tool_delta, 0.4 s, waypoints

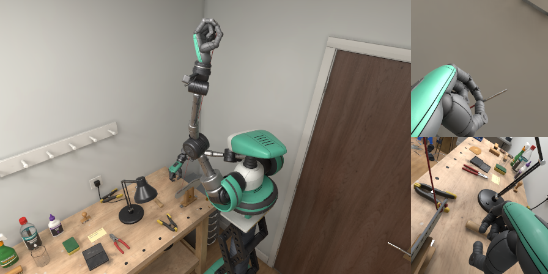R -168 1230 1397, 5 98 -19, -76 -9 -65, 6, tips 17 32 106, 18 63 108, 6 44 74, -10 40 66, -22 39 60. L 46 114 882, 66 -74 -15, 60 64 -49, 0, tips 17 -38 106, 19 -51 108, 6 -45 63, -10 -43 56, -22 -42 51. Base. Camera 1406, 2 52 85, 100 -3 0

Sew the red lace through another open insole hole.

R500500500500500500501t500500500i500500499m500500499r500500500l500500500 L417439391507479484501t504484490i503516488m500500500r500500500l501500501 B500500500
